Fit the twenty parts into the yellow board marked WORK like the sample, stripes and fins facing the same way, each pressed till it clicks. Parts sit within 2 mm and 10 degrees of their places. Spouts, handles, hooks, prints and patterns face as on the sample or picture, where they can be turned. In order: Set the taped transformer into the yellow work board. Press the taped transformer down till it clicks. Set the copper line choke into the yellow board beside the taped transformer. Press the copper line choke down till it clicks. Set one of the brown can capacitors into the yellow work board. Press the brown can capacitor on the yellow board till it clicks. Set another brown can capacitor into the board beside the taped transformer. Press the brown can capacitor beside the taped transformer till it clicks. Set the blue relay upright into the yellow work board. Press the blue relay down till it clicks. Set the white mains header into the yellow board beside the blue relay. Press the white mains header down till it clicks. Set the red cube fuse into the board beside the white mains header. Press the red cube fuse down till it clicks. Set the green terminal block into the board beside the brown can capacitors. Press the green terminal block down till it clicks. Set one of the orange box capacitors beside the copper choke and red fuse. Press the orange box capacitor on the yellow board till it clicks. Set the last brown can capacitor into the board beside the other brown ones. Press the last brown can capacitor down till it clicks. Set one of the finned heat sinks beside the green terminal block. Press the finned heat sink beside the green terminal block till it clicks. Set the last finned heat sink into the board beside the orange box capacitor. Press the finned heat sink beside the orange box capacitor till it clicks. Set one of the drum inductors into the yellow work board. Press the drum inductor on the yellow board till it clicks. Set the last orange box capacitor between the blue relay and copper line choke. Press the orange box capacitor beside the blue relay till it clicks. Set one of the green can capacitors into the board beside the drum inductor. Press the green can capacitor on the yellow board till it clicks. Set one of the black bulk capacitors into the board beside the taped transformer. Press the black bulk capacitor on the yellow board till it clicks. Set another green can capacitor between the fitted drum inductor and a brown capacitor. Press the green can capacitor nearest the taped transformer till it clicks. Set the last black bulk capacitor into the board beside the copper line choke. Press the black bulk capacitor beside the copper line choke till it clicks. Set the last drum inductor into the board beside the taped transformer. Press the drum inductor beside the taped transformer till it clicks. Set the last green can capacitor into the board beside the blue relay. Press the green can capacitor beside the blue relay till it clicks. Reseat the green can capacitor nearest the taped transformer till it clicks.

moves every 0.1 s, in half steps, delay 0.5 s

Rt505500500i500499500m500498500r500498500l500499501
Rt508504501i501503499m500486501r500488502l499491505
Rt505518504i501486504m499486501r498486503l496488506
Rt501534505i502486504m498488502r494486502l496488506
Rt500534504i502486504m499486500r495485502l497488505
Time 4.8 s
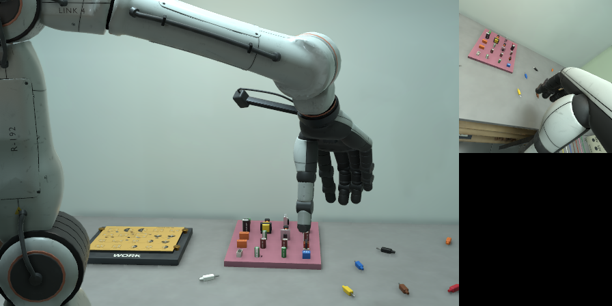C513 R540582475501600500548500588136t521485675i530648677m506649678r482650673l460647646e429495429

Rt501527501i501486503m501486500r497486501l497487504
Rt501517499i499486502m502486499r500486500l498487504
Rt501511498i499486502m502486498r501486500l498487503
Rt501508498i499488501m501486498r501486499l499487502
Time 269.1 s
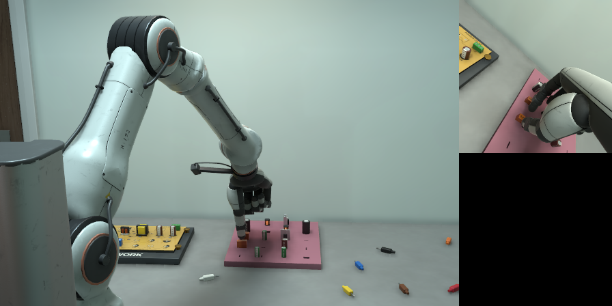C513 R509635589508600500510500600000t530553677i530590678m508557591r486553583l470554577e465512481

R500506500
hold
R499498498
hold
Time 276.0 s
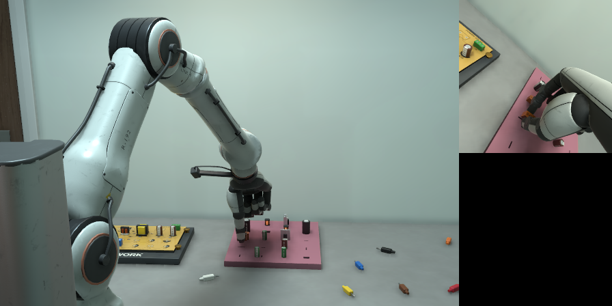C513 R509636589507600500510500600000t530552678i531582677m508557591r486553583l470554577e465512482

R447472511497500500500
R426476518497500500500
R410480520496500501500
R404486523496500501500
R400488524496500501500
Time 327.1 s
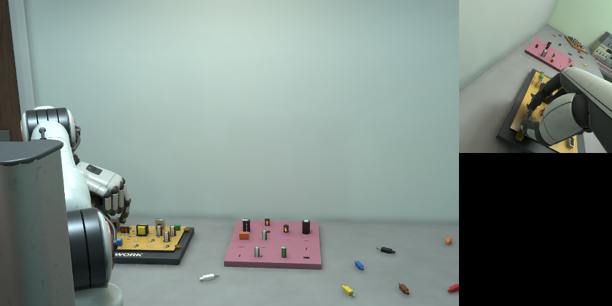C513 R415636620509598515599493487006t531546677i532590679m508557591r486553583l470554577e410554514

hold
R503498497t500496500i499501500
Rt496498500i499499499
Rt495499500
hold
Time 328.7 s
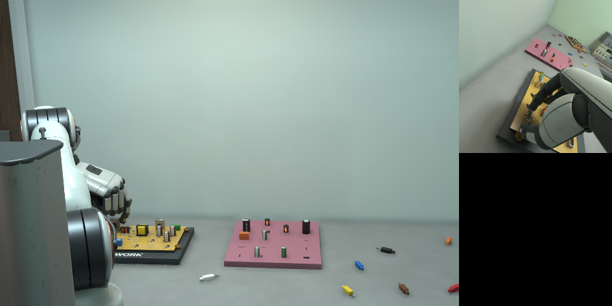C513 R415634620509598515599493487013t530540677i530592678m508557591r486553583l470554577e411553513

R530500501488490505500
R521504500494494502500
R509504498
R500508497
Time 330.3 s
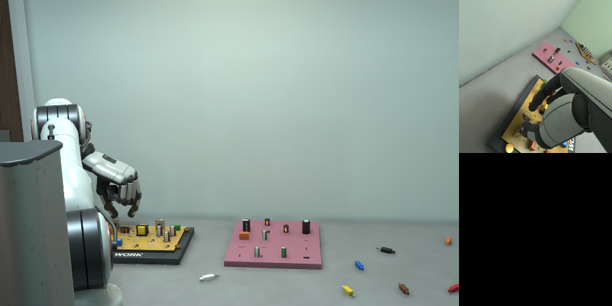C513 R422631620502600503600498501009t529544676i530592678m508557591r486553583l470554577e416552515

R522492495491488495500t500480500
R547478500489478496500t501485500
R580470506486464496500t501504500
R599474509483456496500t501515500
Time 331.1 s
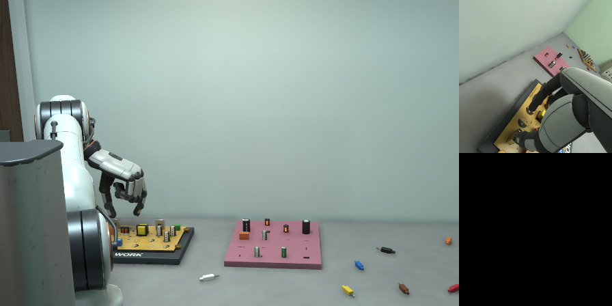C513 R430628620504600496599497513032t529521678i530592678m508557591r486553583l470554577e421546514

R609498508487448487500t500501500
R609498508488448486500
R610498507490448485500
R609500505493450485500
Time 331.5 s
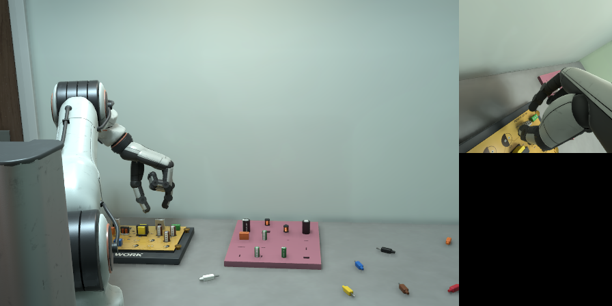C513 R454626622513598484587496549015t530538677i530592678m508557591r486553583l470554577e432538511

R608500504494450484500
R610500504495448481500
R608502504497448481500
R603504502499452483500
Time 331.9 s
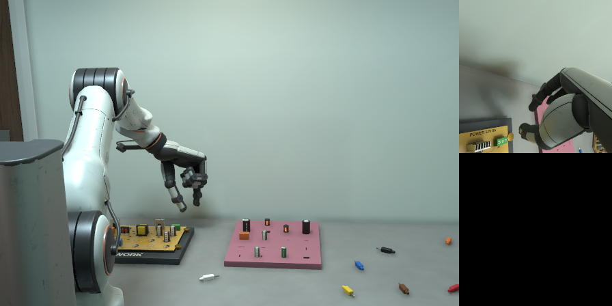C513 R478625624529594481562497579014t530540677i530592678m508557591r486553583l470554577e442533508

R594508500500456484500
R581514500501462486500
R562520500504470489500
R548524499504478492500
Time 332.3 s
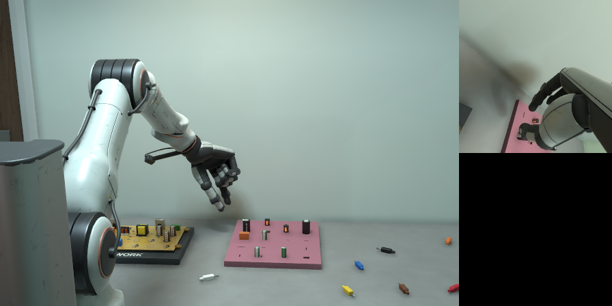C513 R503626626547588489527498596014t530540677i530592678m508557591r486553583l470554577e453529505

R528520500502486496500
R513516500
R506510498502498499500
R502502499
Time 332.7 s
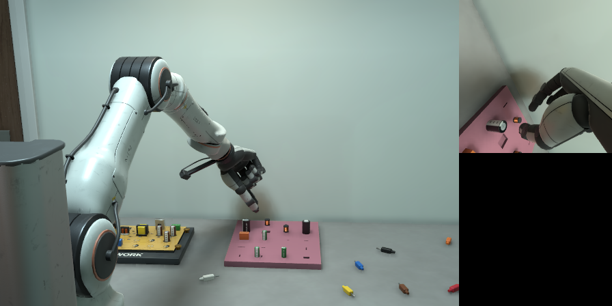C513 R522628627558581504496498600014t530540677i530592678m508557591r486553583l470554577e462530503

hold
hold
hold
hold
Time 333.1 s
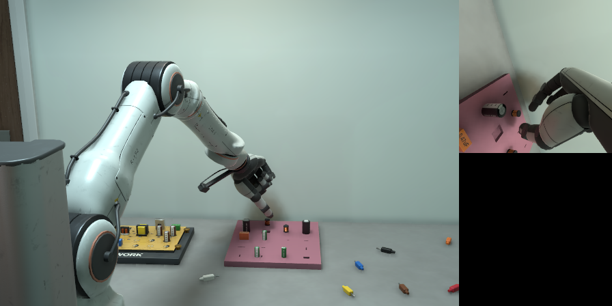C513 R528633628560580510487497599014t530540677i530592678m508557591r486553583l470554577e465532503

R499498498
R497498500
hold
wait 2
R500508503
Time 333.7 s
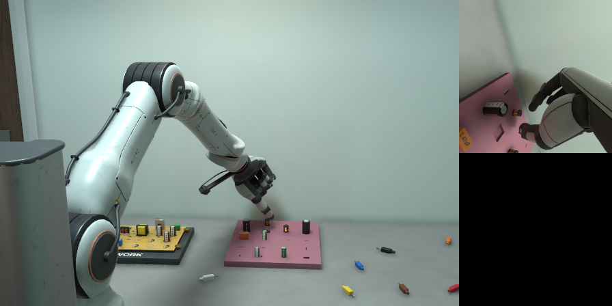C513 R528633628560579510487497599014t530540677i530592678m508557591r486553583l470554577e465532503

R498518507
R497524505
R498522501
R500518500
R502512499
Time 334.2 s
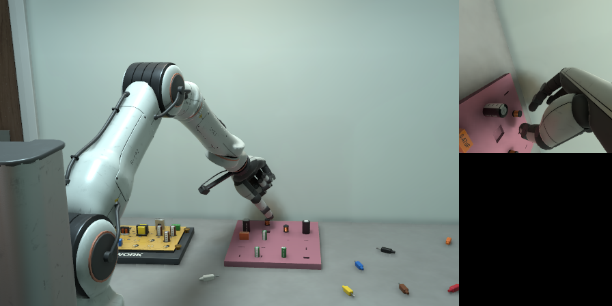C513 R528634628560579510487497599014t530540677i530592678m508557591r486553583l470554577e465533504

R500506497
hold
hold
Rt498504500i501497500
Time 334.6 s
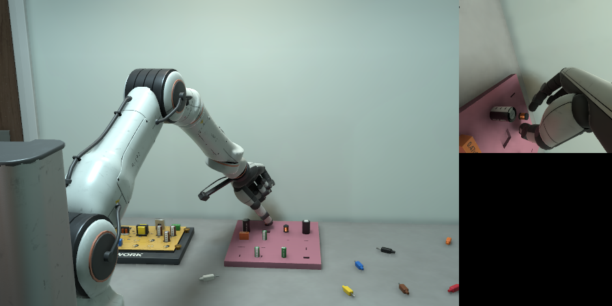C513 R527639630560579510487497599014t530540677i530592678m508557591r486553583l470554577e465536506

hold
Rt499504500
Rt500505500i500498500
Rt501505500i500498500
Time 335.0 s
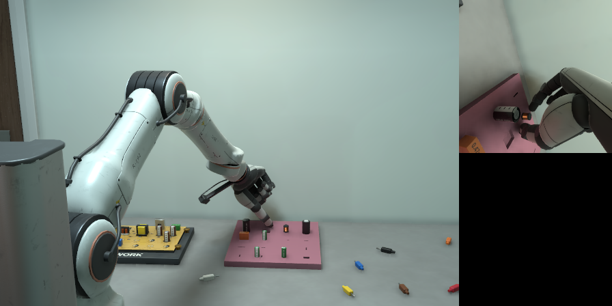C513 R527640630560579510487497599014t530540677i530592678m508557591r486553583l470554577e466536506

Rt501505500i500498500
Rt501505500i500498500
Rt500503500i500498500
Ri500498500
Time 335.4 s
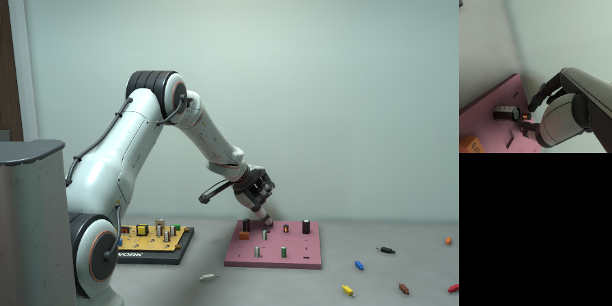C513 R527640630560579510487497599007t529545677i531589678m508557591r486553583l470554577e466536506

Ri500498500
Rt501501500i500498500
Rt501502499i500498500
Rt501501499i500497500
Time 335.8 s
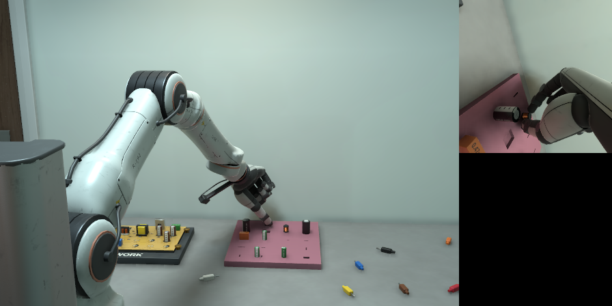C513 R527640630560579510487497599000t529551677i531586678m508557591r486553583l470554577e466536506

Ri500496499
Rt501502500
Rt501503500i499497499
Rt501505499
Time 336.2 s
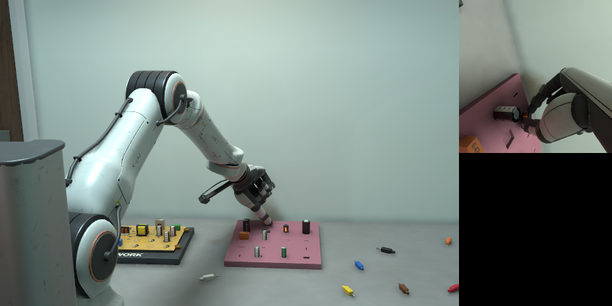C513 R527640630560579510487497599000t530550677i531585678m508557591r486553583l470554577e466536506

Rt501506499
Rt502506499
hold
hold
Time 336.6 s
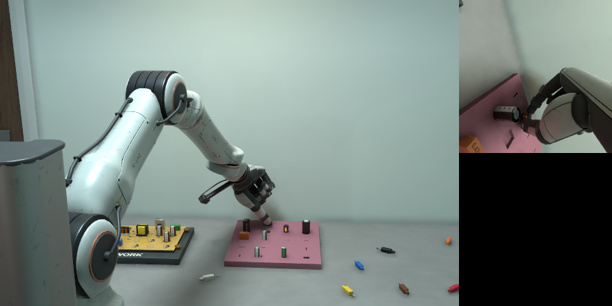C513 R527640630560579510487497599000t530550677i531583678m508557591r486553583l470554577e466536506

hold
hold
R499492498
R499484498
R499474498
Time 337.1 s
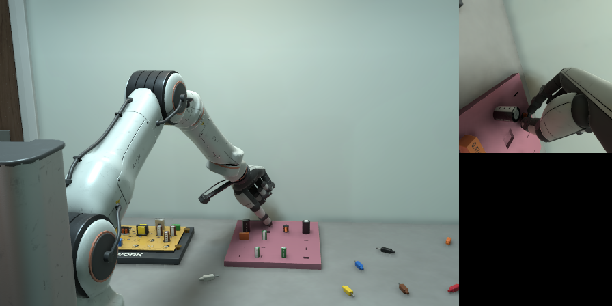C513 R527640629560579510487497599000t531551678i530584678m508557591r486553583l470554577e466536506

R500472497
R500482497
R500494497
hold
hold
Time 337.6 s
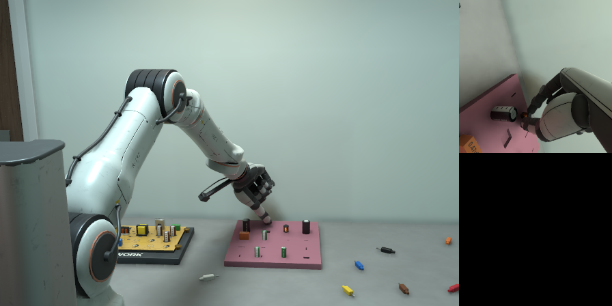C513 R527637629560579510487497599000t532552678i530584678m508557591r486553583l470554577e465535505

hold
hold
hold
hold
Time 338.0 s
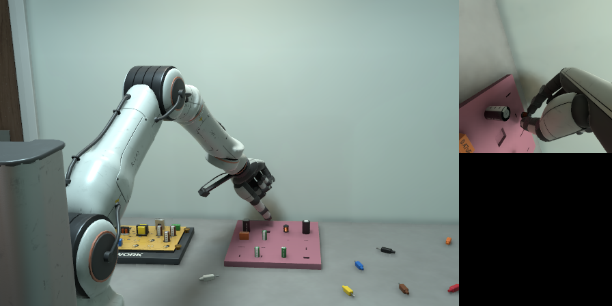C513 R527635629560579510487497599000t532552677i530584678m508557591r486553583l470554577e465534505

hold
hold
hold
hold
hold
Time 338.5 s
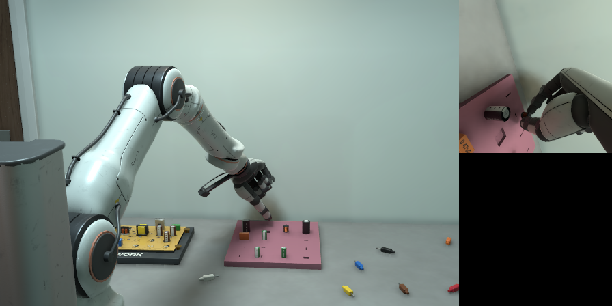C513 R527635629560579510487497599000t532552677i530584678m508557591r486553583l470554577e465534505

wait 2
R496486498
R491472495498500501500
R476464486496500501500
R458464478492500499500
R437466469487500497500
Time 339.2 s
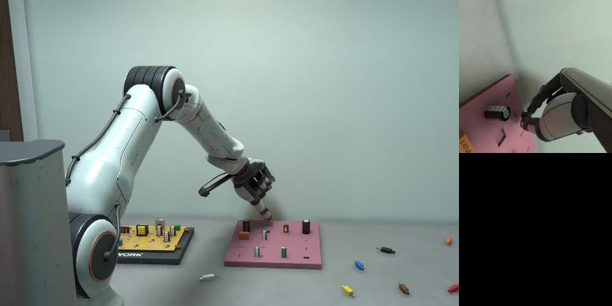C513 R527635629560579510487497599000t532552677i530584678m508557591r486553583l470554577e465534505

R421470462487500497500
R410478455490498498500
R409484451492494499500
R407490448494492500500
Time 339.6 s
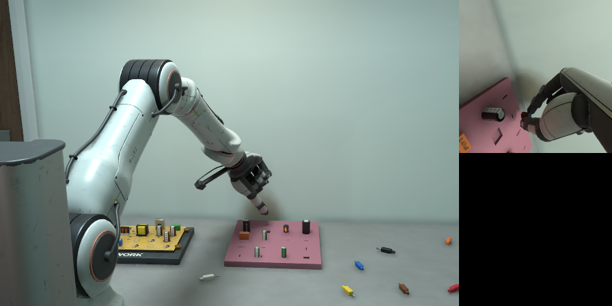C513 R522629627560580508487500599000t532552677i530584678m508557591r486553583l470554577e462529502

R407494448497490500500
R407496448497488500500
R407496448497488500500
R407496448498490501500
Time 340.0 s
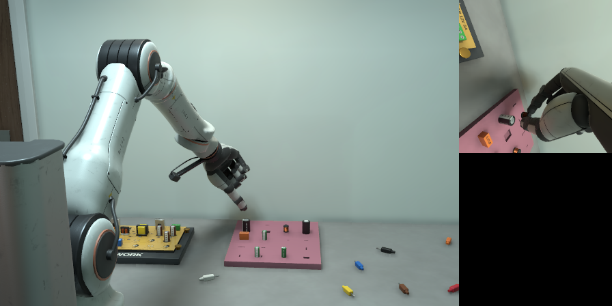C513 R504624618561579504484507599000t532552677i530584678m508557591r486553583l470554577e453519495

R408498449498490501500
R405500446498486501500
R409502448501486502500
R426506455504486505500
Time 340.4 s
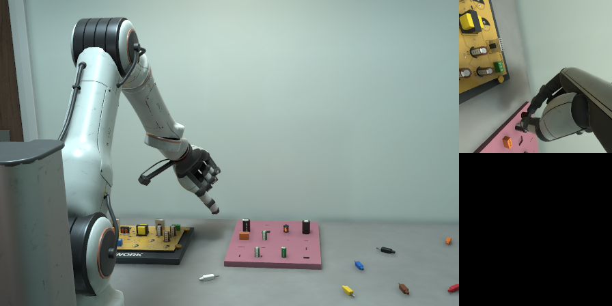C513 R484622607562578509475508597000t532552677i530584678m508557591r486553583l470554577e446510485

R442510462505486506500
R452512467507486505500
R456518469507488505500
R460524474507488505500
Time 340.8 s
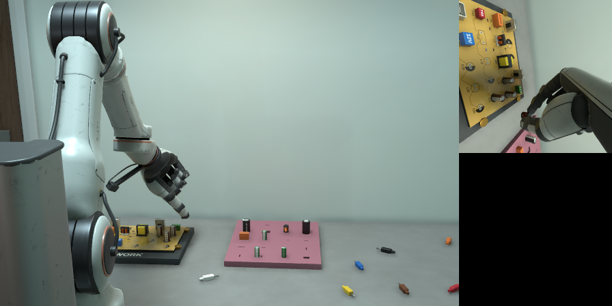C513 R464622597561578516466507594000t532552677i530584678m508557591r486553583l470554577e440504475

R466528479504490505500
R479534484503494503500
R491536492
R497530497
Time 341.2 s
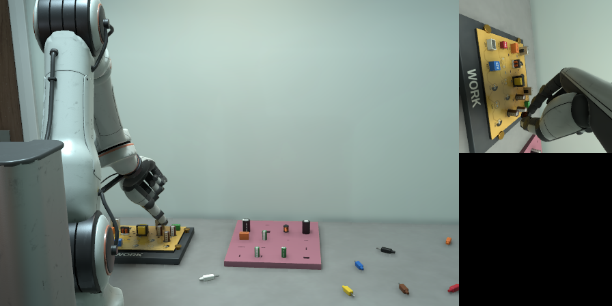C513 R452624591556579526457501590000t532552677i530584678m508557591r486553583l470554577e438501469

R502518499
hold
R500500497
hold
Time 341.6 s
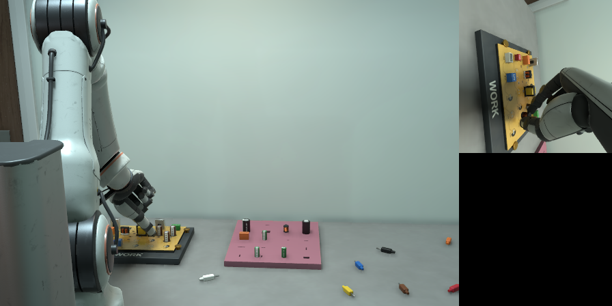C513 R447632588553579531452498588000t532552677i530584678m508557591r486553583l470554577e437502472

hold
R502500499501498502500
R502502496
R502504496501498502500
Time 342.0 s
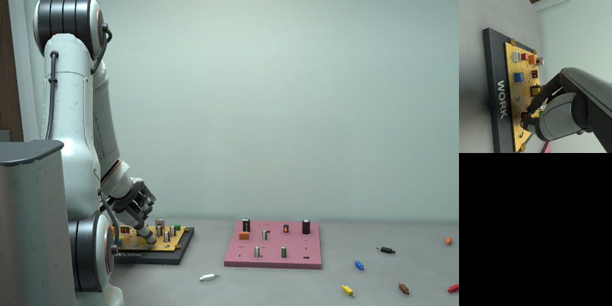C513 R447635588553579531452498588000t532552677i530584678m508557591r486553583l470554577e437503474

R502502499
R502502499
R502502499
hold
hold
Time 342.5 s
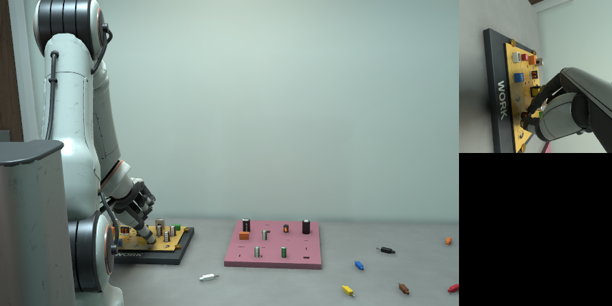C513 R447635588552579532451497587000t532552677i530584678m508557591r486553583l470554577e437503474

hold
R500498497
R502494499
R504494499500506503500
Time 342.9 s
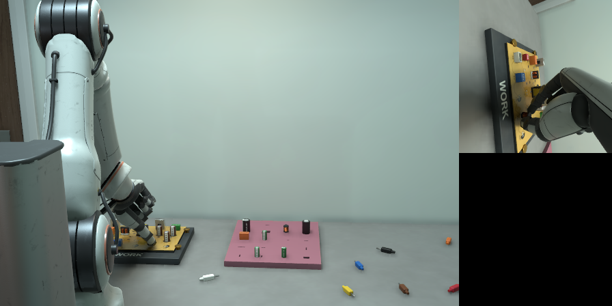C513 R447636588552579532451497587000t532552677i530584678m508557591r486553583l470554577e437504474

R504496499498510507500
hold
R502500499
R502502499500502500500
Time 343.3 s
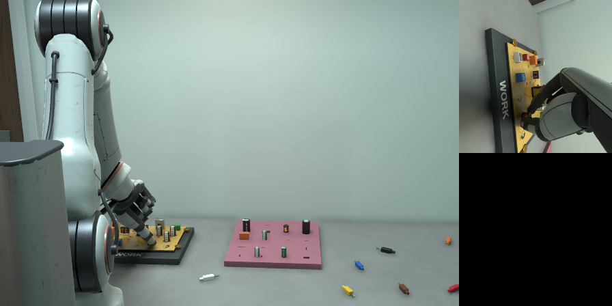C513 R446636588552579532451497587000t532552677i530584678m508557591r486553583l470554577e437504474

hold
hold
hold
R500500497
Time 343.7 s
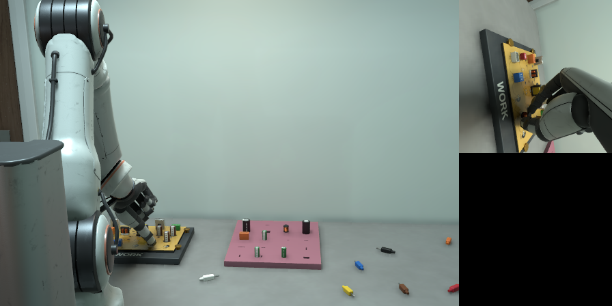C513 R447636588551581529455496589000t532552677i530584678m508557591r486553583l470554577e437504474

hold
hold
R502500499
hold
hold
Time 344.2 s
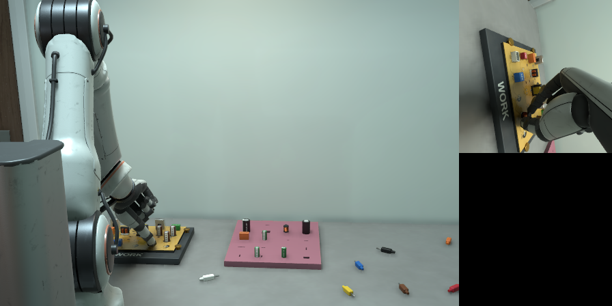C513 R447636588551581528456497590000t532552677i530584678m508557591r486553583l470554577e437504475

R500498497
hold
Rt502498499i499503500
Rt503498499
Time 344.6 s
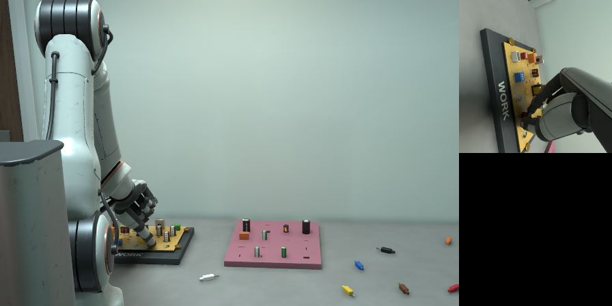C513 R447637588551581528456497590000t532552677i530584678m508557591r486553583l470554577e437504475

Rt504498499
Rt501495500
Rt497494501i501499500
Rt495496501
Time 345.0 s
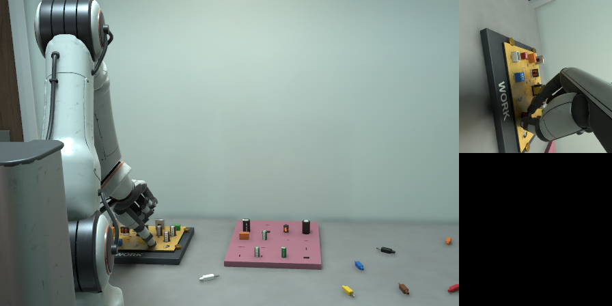C513 R447637588551581528456497590000t532552677i530585678m508557591r486553583l470554577e437504475

Rt495498501
Rt497500500
hold
hold
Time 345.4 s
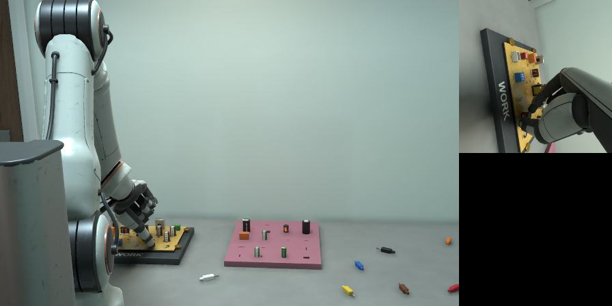C513 R447637588551581528456497590003t536548677i529587678m508557591r486553583l470554577e437504475

R502490499
R502482499
R500476497
R500474500500500503500
R501478504493498514500
